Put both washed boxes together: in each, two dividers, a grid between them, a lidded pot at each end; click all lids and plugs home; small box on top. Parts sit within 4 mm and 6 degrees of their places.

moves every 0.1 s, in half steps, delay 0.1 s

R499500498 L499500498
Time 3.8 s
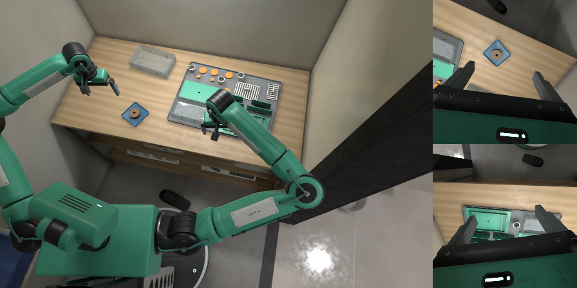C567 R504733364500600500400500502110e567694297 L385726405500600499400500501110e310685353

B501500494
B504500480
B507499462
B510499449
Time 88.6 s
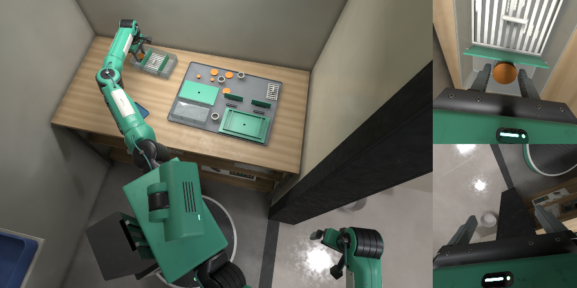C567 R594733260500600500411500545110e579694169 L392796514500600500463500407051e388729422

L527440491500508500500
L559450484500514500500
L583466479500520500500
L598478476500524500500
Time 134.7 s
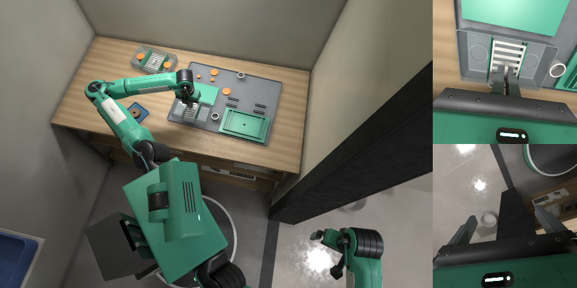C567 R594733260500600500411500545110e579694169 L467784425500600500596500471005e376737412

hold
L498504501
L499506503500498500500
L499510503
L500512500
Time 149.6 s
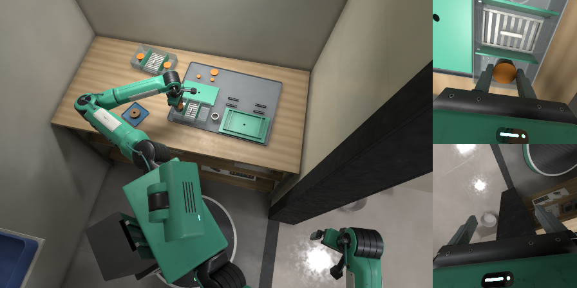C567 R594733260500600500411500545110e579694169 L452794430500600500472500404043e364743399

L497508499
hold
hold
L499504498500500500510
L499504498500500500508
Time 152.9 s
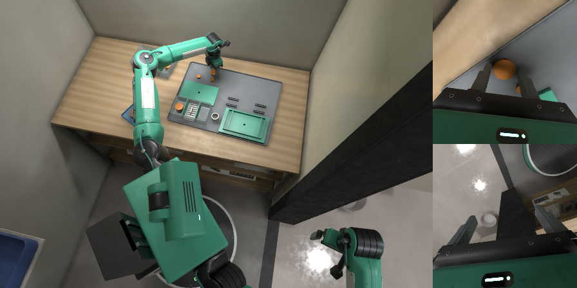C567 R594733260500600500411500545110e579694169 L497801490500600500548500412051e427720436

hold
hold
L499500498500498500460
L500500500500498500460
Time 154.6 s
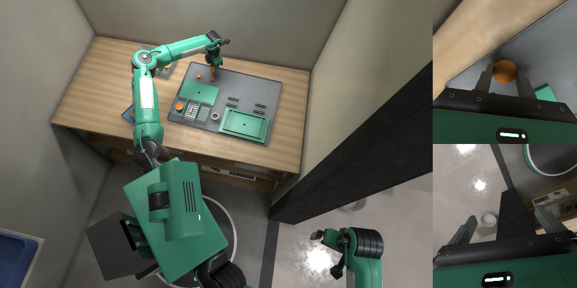C567 R594733260500600500411500545110e579694169 L497795489500600500548500412043e424719435

L495470427504514494500
L493472410503518492500
L492474403503520492500
L491476402502520490500
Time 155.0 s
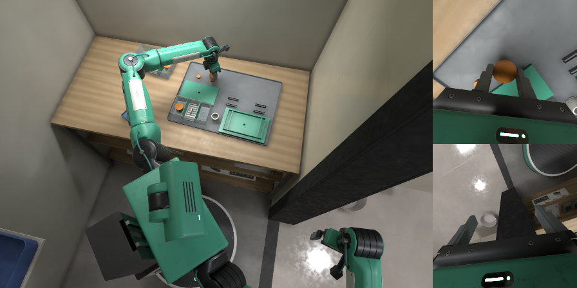C567 R594733260500600500411500545110e579694169 L496790474505600503538501407043e413719433

L493480401502520490500
L492480399500520491500
L492482399501520493500
L492484399500520491500
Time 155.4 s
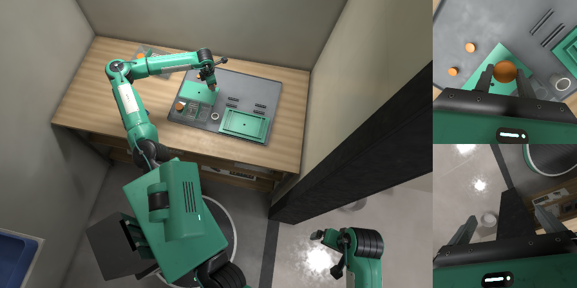C567 R594733260500600500411500545110e579694169 L494784450513599503522501402043e397724427

L492490399500520491500
L492494399500520491500
L493498401500520491500
L493502405500520491500e473518482
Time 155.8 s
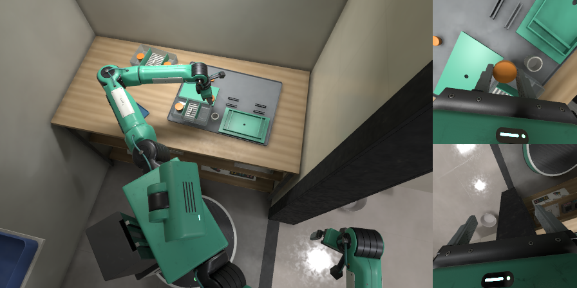C567 R594733260500600500411500545110e579694169 L493782428520598502507501400043e389727423

L493506423499516494500e479516486
L495510445497512495500e486512489
L498508470498506496500e493506495
hold
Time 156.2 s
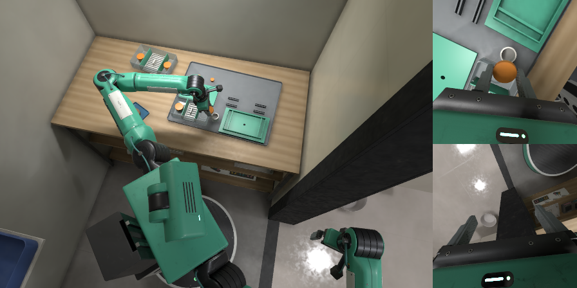C567 R594733260500600500411500545110e579694169 L492784416524597500499500400043e386730420

hold
hold
L509520500
L518536500
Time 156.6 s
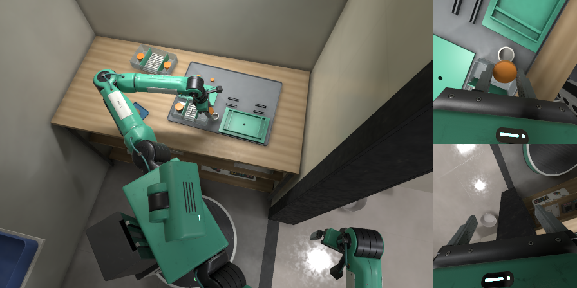C567 R594733260500600500411500545110e579694169 L493785416524597500499500400043e387729421

L521540498
L520536499
L513528498
L508520498
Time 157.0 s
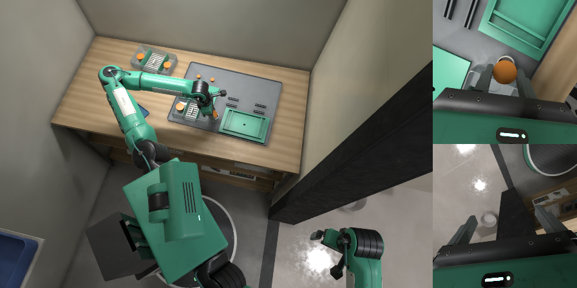C567 R594733260500600500411500545110e579694169 L497792416524597500499500400043e392727424

L506512499
L509508500
L509510500500500504500
L504512500501500511500
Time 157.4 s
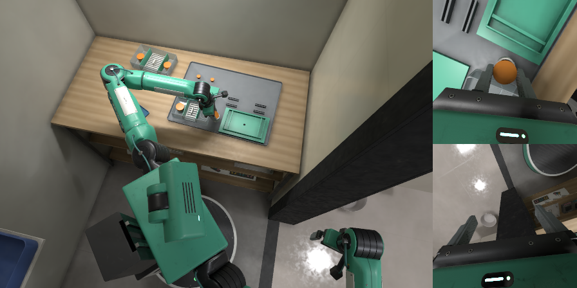C567 R594733260500600500411500545110e579694169 L498793416524597500498500400043e393726425

L500514500500500518500
L500514500500500522500
L500514500501500529500
L499514498499498530500
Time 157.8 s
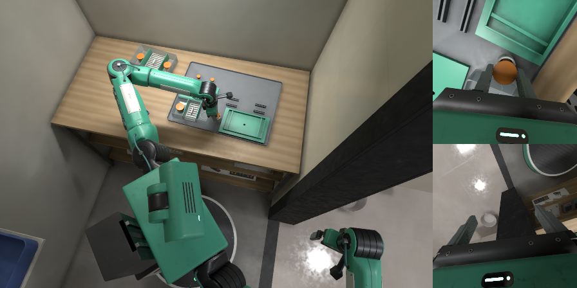C567 R594733260500600500411500545110e579694169 L499794416509600500498500400043e404722430

L499518498501500520500
L497524499
L496524500
L498522501
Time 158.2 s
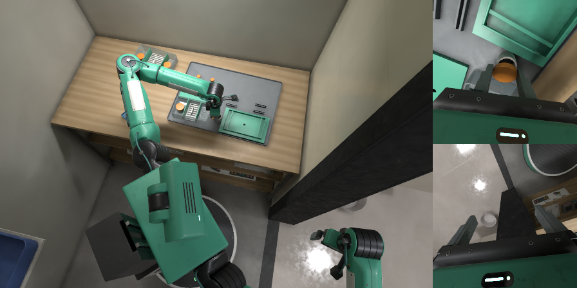C567 R594733260500600500411500545110e579694169 L499796416500600501498501400043e410720432

Le505494502
hold
L497504499
L497486499
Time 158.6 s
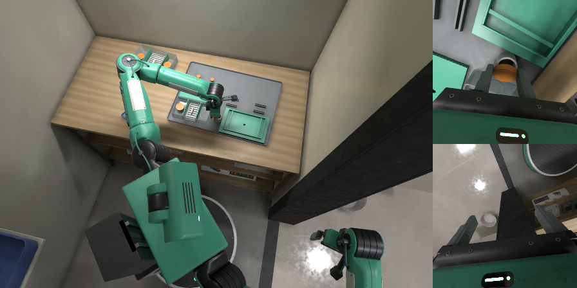C567 R594733260500600500411500545110e579694169 L499796416500600501498501400043e410720432

L497454499
L497426499
L498426496
L499442498
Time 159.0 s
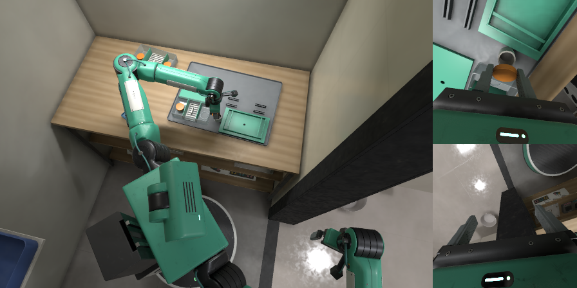C567 R594733260500600500411500545110e579694169 L499786416500600501498501400043e408719431

L497468499
L498490501
hold
hold
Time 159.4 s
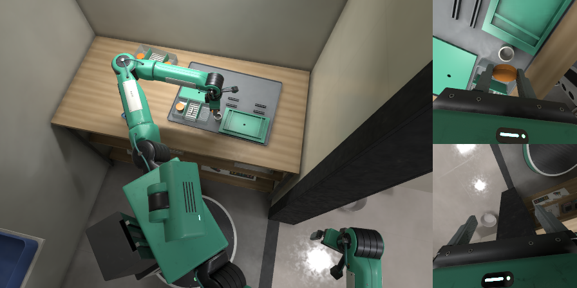C567 R594733260500600500411500545110e579694169 L499779416500600500498500400043e408718431

L486510498500500487500
L472518498499500471500
L466522499498500465500
L470518499498500470500
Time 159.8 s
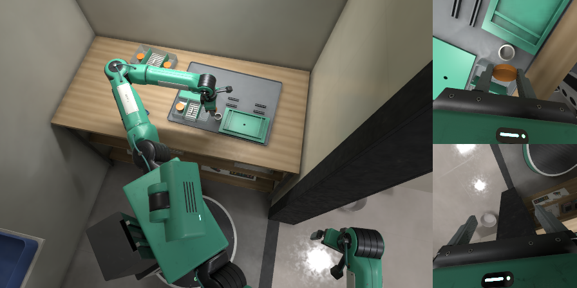C567 R594733260500600500411500545110e579694169 L494782416516599500498500400043e393725425

L484512499500500482500
L493504499
hold
hold
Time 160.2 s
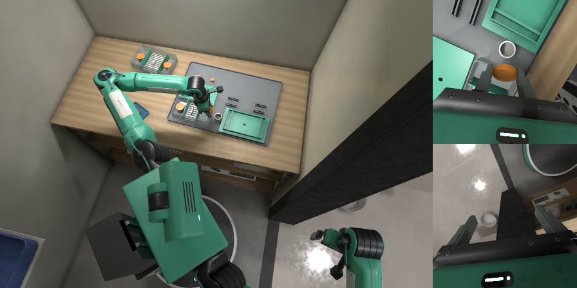C567 R594733260500600500411500545110e579694169 L493784416524597499498500400043e387729421

L508498521499480503500
L520494544499460507500
L527498558498448510500
L529502564498444510500
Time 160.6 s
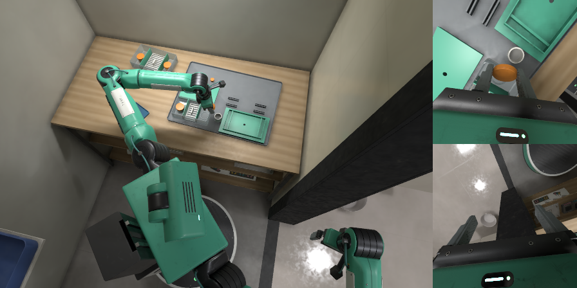C567 R594733260500600500411500545110e579694169 L496783424519598504523499403043e393726425

L529504564498442510500
L529506564497442508500e557470525
L530512565495442507500e558470523
L530518565495442507500e557474521
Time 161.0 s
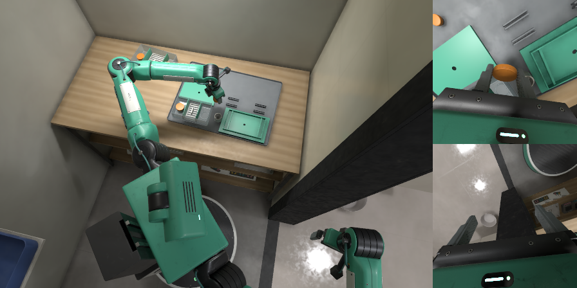C567 R594733260500600500411500545110e579693169 L502784437511599507558499418043e402721429

L529524564495442507500e561478519
L529530564494442505500
L527536564493442504500
L527538563491444504500
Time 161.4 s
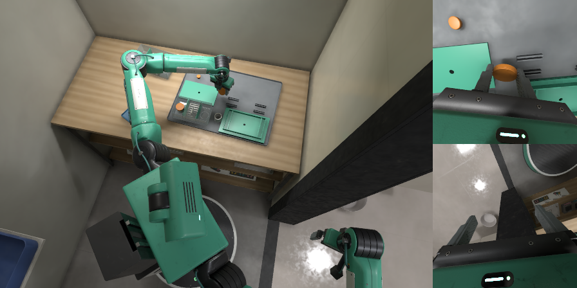C567 R594733260500600500411500545110e579694169 L509790451503600504587500451043e416716434

L524534553493454504500
L519530538496466502500
L508530521497480499500
L501528506
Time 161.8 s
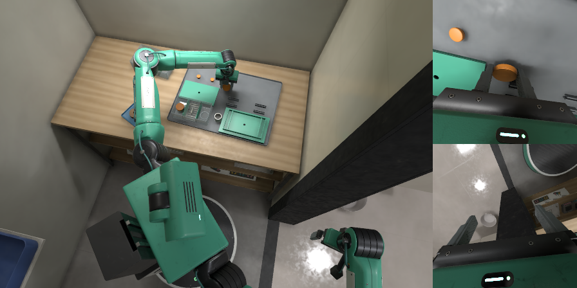C567 R594733260500600500411500545110e579694169 L514797461499600500598501481043e428716436

L497526499
L499520498
L499512498
L499506498502500499510
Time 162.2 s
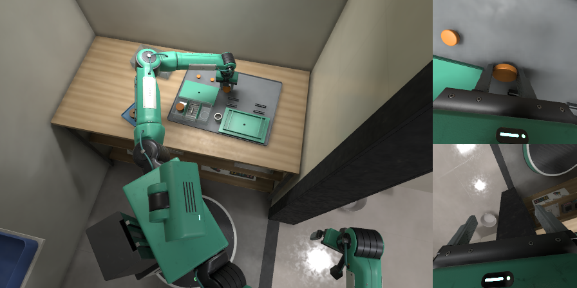C567 R594733260500600500411500545110e579694169 L514802461500600499598500482043e430718436

L499506498502500499509
hold
hold
hold
hold
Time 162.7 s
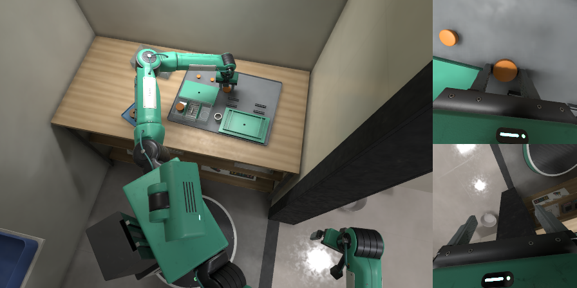C567 R594733260500600500411500545110e579694169 L514803461500600500598500482052e429718436

hold
L499500503
L501502506500500500460
L500502504500500500460
L498500501500500500460
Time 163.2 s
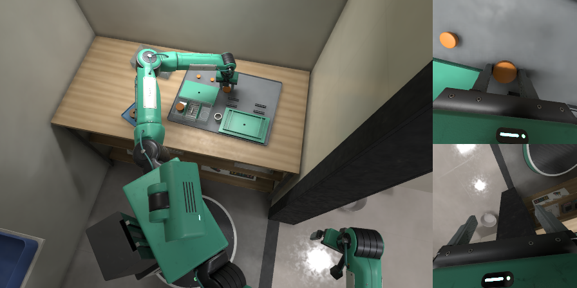C567 R594733260500600500411500545110e579694169 L514803462500600500598500482043e430718436

L497500499500500500490
L499496498500500500490
L499478498500500500490
L498454496e492482497
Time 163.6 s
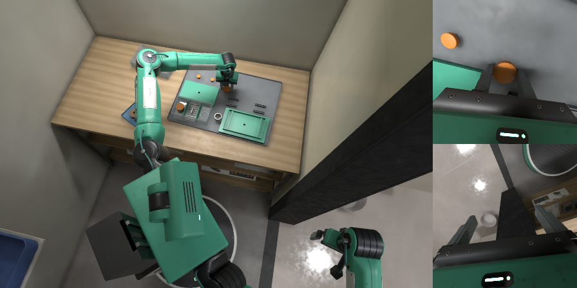C567 R594733260500600500411500545110e579694169 L514802462500600500598500482043e430718436

L495428489504500500500
L493418477508500498500
L485442443511500499500
L477476409513500498500
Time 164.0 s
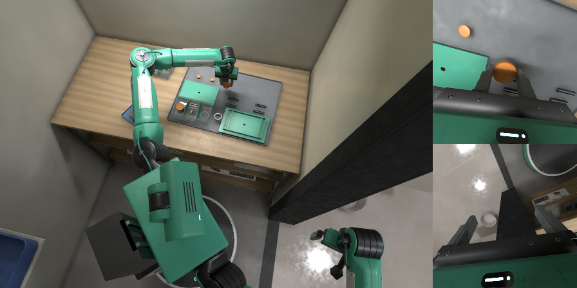C567 R594733260500600500411500545110e579694169 L513786456501600505598500482043e423714435

L472496393513500498500
L473500391511500499500
L473502391511500499500e472502494
L473504391513500498500e482498495
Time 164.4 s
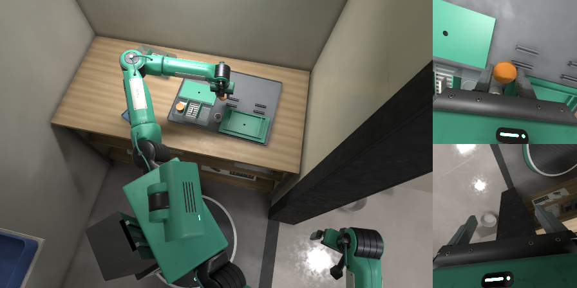C567 R594733260500600500411500545110e579694169 L508785436502599514598500482043e415716433

L474506393513500498500
L474510403511500499500
L484524436506500499500
L492536470502500499500
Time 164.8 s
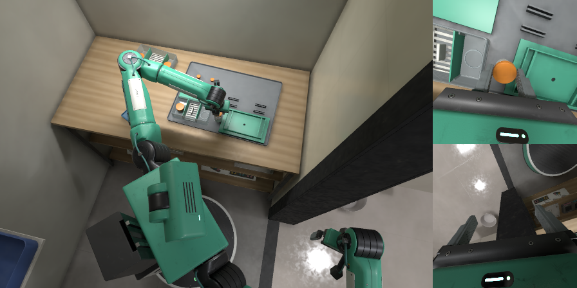C567 R594733260500600500411500545110e579694169 L502787414504597524598500482043e414716433

L496528491
hold
hold
hold
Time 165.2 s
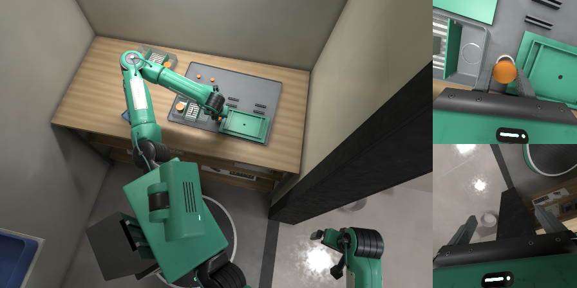C567 R594733260500600500411500545110e579694169 L501791413504597523598500482043e415717433

L501508502502500499500
L501514506
L499514507
L499510507
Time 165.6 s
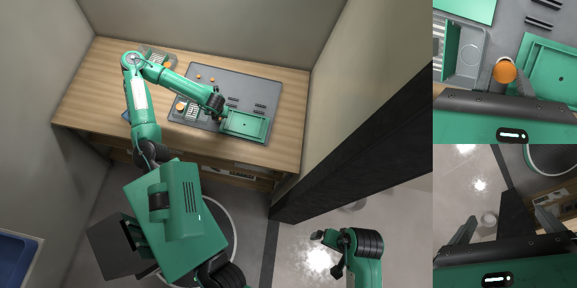C567 R594733260500600500411500545110e579694169 L502793415505597524598500482043e415717433

L500508504
L500506504
L501502506
L501502506
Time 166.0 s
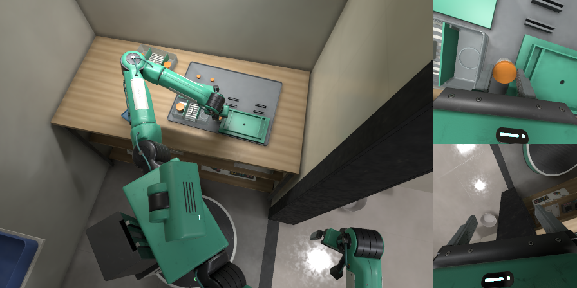C567 R594733260500600500411500545110e579694169 L502794416505597524598500482043e415718433

L499502503494502501500
L498504501486502503500
L498504501479500504500
L499504503478500504500
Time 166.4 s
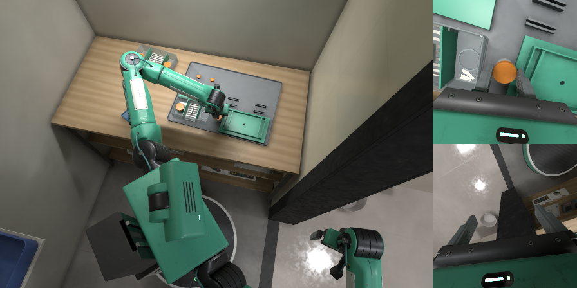C567 R594733260500600500411500545110e579694169 L502795417503599515598500481043e414718433

L500504500478500504500
L500504500479500504500
L500502500487500502500
hold
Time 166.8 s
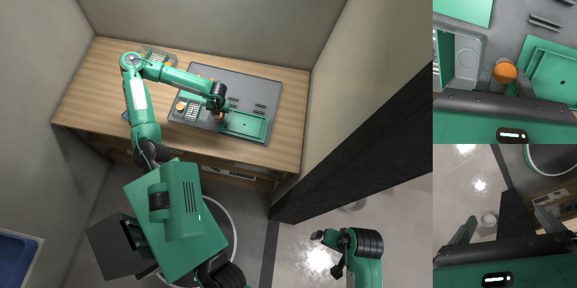C567 R594733260500600500411500545110e579694169 L502795417500600501598500481043e414719433

hold
L497508499
L497514499
L497514499
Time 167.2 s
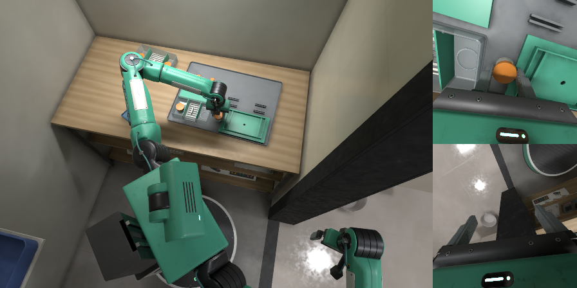C567 R594733260500600500411500545110e579694169 L502796417500600501598500481043e414719433

L497520499
L497522499
L497524499
hold
